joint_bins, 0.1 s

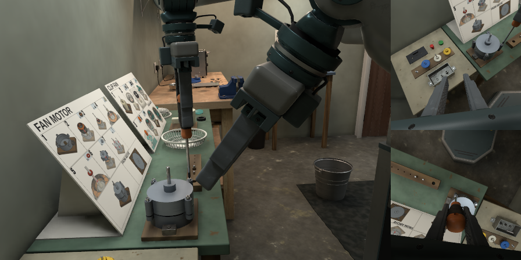R joints 86 24 -98 112 -97 82 -93, 518 -49 233, 0 0 -100, -4 100 0, 32. L joints 14 36 -12 135 -131 95 4, 520 221 230, 45 -36 -82, -62 -78 0, 35. Torso joints 910. Base. Camera 603 570 403, -16 -94 -30, -98 18 -5

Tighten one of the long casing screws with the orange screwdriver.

128 128 127 128 127 128 105 44 128 128 128 128 128 128 128 70 128 128 128 128
